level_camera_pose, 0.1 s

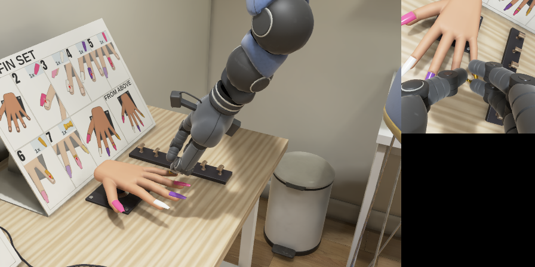R -23 503 779, -43 86 27, 14 -24 96, 1, tips 0 -12 177, 15 9 177, -15 13 179. Base. Camera 599, 2 49 87, 100 -4 0
R494626445457586527514476596001t500500500i500500500m500500500 B500500500

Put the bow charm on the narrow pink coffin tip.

R494627441457588521496475597000t500502499m500496498
